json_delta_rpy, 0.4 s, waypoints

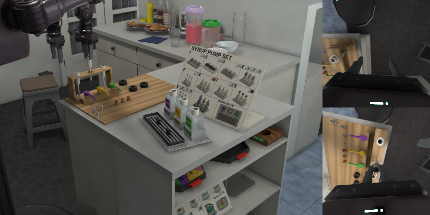R 533 -17 209, 0 0 -100, 0 100 0, 20. L 488 159 182, 0 0 -100, 35 94 0, 76. Base. Camera -770 -1312 783, 75 50 -43, 55 -84 -1

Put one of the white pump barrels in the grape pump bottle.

{"right": {"position": {"x": 0.5, "y": -10.3, "z": 65.6}, "rotation": {"roll": -0.1, "pitch": 0.2, "yaw": 0.0}, "grip": 0.00}, "left": {"position": {"x": 0.0, "y": 0.3, "z": -0.2}, "rotation": {"roll": 0.1, "pitch": 0.0, "yaw": 0.0}}, "base": {"forward": 0.0, "left": -0.1, "turn_left": 0.0}}
